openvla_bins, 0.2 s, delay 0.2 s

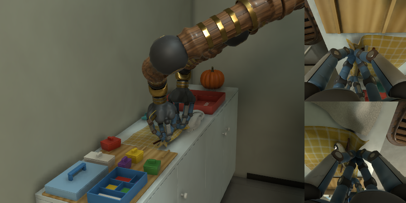R 134 111 1605, -5 99 11, 33 12 -93, 2, tips 0 -10 180, 12 3 180, 0 11 181, -8 0 183. L 56 156 1467, 13 88 47, -93 27 -24, 0, tips 0 8 180, 13 -4 180, 0 -9 181, -12 -1 182. Base. Camera 1391, -4 -96 -29

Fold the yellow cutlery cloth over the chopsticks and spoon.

123 127 130 126 129 123 0 128 128 128 128 128 128 128 128 128 128 128 128 124 127 130 126 130 122 0 128 128 128 128 128 128 128 128 128 128 128 128 128 128 128
